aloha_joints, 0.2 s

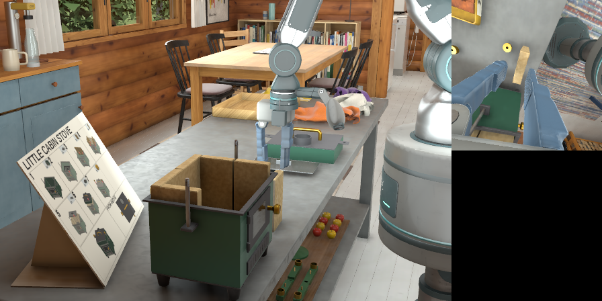R joints 2 27 133 0 20 -75, 417 -12 169, 0 0 -100, -96 30 0, 36. Torso joints 241. Base. Camera 480 1291 590, 5 -96 -29, -100 -5 0
[0.032, 0.463, 2.327, 0.001, 0.345, -1.304, 0.41, 0.241, 0.000, 0.000, 0.000]

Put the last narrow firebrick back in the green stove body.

[0.027, 0.485, 2.328, -0.023, 0.321, -1.276, 0.41, 0.241, 0.000, 0.000, 0.000]
